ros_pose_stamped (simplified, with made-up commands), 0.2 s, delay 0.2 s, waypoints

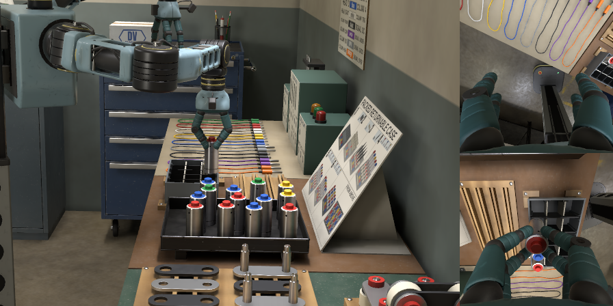R 402 -289 155, 0 -1 -100, -90 43 0, 10, tips 19 -12 130, 19 14 130, -19 15 131, -19 -14 130. L 465 173 337, 0 0 -100, 0 -100 0, 112, tips 19 66 131, 19 -66 131, -19 -66 131, -19 66 131. Base. Camera -364 -1911 603, 43 86 -26, 90 -44 3
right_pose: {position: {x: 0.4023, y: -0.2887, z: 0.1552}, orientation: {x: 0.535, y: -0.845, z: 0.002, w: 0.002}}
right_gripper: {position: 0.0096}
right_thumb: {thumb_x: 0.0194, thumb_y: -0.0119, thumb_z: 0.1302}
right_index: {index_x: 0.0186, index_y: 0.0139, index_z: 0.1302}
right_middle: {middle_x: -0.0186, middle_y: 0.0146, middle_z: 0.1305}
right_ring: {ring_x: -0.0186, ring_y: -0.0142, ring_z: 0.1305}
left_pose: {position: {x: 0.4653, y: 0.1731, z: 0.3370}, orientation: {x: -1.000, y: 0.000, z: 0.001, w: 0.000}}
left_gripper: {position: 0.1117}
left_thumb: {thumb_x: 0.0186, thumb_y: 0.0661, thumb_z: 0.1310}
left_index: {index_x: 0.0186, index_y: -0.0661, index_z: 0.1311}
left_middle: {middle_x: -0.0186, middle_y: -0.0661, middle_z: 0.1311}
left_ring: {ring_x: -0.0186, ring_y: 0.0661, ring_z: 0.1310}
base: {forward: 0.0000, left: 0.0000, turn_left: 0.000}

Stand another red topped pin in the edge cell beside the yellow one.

right_pose: {position: {x: 0.4016, y: -0.2810, z: 0.1528}, orientation: {x: 0.535, y: -0.845, z: -0.001, w: -0.003}}
right_gripper: {position: 0.0000}
right_thumb: {thumb_x: 0.0185, thumb_y: -0.0019, thumb_z: 0.1260}
right_index: {index_x: 0.0186, index_y: -0.0019, index_z: 0.1232}
right_middle: {middle_x: -0.0186, middle_y: -0.0031, middle_z: 0.1226}
right_ring: {ring_x: -0.0186, ring_y: 0.0021, ring_z: 0.1233}
left_pose: {position: {x: 0.4649, y: 0.1731, z: 0.3371}, orientation: {x: -1.000, y: -0.001, z: 0.001, w: 0.000}}
base: {forward: -0.0001, left: -0.0002, turn_left: 0.000}
